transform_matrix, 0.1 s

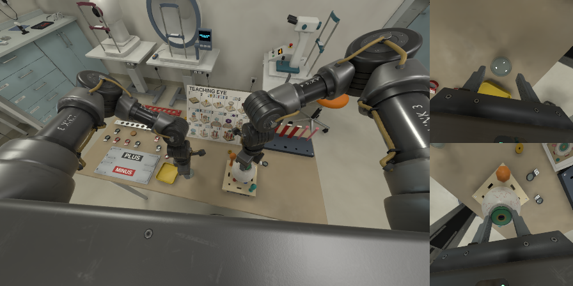R 380 -105 1037, -1 -2 -100, 80 -59 0, 44. L 388 160 903, 0 0 -100, -99 -14 0, 67. Base. Camera 120 4 1580, 54 4 -84, 7 -100 0
right matrix: 0.594 0.804 -0.012 0.380 0.804 -0.594 -0.023 -0.105 -0.025 0.004 -1.000 1.037; gripper: 0.044
left matrix: 0.145 -0.989 0.000 0.388 -0.989 -0.145 -0.001 0.160 0.001 0.000 -1.000 0.903; gripper: 0.067
base: 0.000 0.000 0.000

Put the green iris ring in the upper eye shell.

right matrix: 0.593 0.804 -0.044 0.380 0.801 -0.594 -0.069 -0.105 -0.081 0.006 -0.997 1.036; gripper: 0.039
left matrix: 0.145 -0.989 0.000 0.388 -0.989 -0.145 -0.002 0.161 0.002 0.000 -1.000 0.903
